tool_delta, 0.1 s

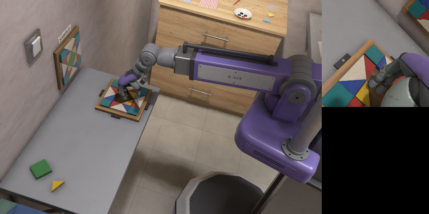R -3 1009 985, 25 97 -4, -95 25 18, 31, tips 15 26 121, 24 72 123, 6 71 122, -8 31 77, -18 32 69. Base. Camera 1071, 9 73 68, 99 -12 0

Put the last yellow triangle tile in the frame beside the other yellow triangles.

R543514495498501506503t499497501i500499500m500501501r500500501l500500502 B500500500
